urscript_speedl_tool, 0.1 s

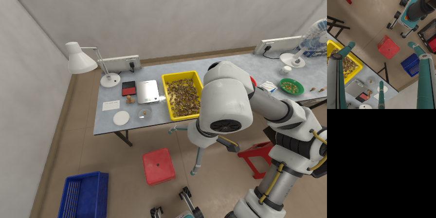R 104 476 106, -1 100 0, -89 -1 -45, 175, tips 0 -96 200, 83 48 200, -83 48 200. Base. Camera 764, -1 87 50, 100 1 0

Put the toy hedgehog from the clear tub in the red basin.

speedl(in_tool([-0.004, 0.026, -0.002, 0.03, 0.01, 0.00]), a=5)
rq_move(0)
set_thumb([0.000, 0.000, 0.000])
set_index([0.000, 0.000, 0.000])
set_middle([0.000, 0.000, 0.000])
set_base([0.113, 0.174, 0.24])
